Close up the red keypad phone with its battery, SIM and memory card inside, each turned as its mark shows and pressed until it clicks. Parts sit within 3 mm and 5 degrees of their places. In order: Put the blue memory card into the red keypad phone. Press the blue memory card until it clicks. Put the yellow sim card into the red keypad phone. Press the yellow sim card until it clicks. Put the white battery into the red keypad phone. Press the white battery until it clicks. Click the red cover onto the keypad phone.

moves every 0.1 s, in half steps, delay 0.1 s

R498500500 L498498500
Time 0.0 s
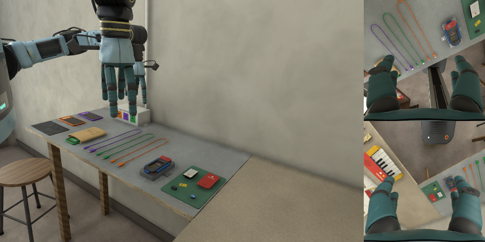C520 R461533371500600500461500592111t519434631i519566631m481566631r481434631e439479297 L454553464500600500539500408112t519566631i519434631m481434631r481566631e385509496

B504500506
B513498520
B526497538
B536497554
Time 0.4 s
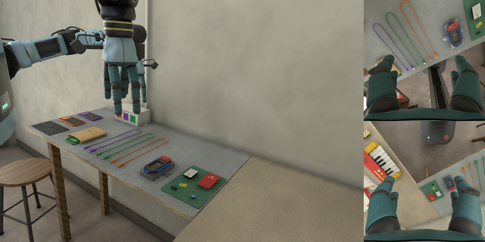C520 R463533375500600500457500590111t519434631i519566631m481566631r481434631e443479300 L453552468500600500543500410112t519566631i519434631m481434631r481566631e385509497

B542497562
R503500505 L503504505 B542497561
B536497553
B526498538
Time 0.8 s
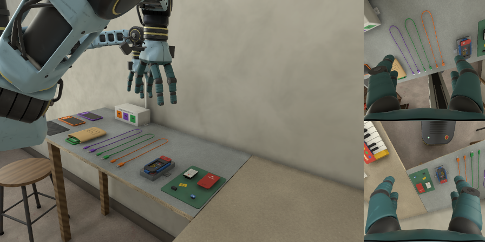C520 R481534403499600500441500581111t519434631i519566631m481566631r481434631e475479326 L454554492499600500559500419112t519566631i519434631m481434631r481566631e379509507

B512499519
hold
hold
hold
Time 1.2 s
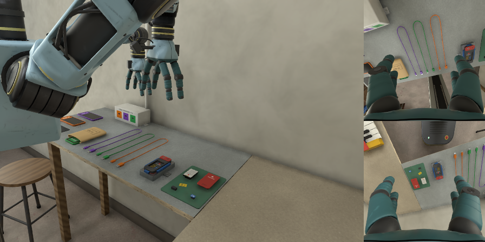C520 R481533407500600500438500579111t519434631i519566631m481566631r481434631e480479330 L451553495500600500562500421112t519566631i519434631m481434631r481566631e376509509

hold
hold
hold
hold
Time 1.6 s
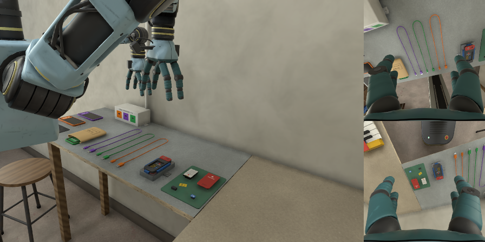C520 R482533407500600500439500579111t519434631i519566631m481566631r481434631e480479331 L452553496500600500561500421112t519566631i519434631m481434631r481566631e377509509

hold
hold
hold
hold
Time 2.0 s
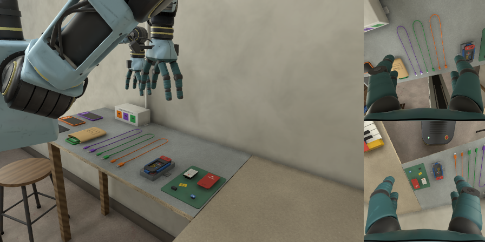C520 R481533407500600500439500579111t519434631i519566631m481566631r481434631e480479330 L452553495500600500561500421112t519566631i519434631m481434631r481566631e377509509

hold
hold
hold
hold
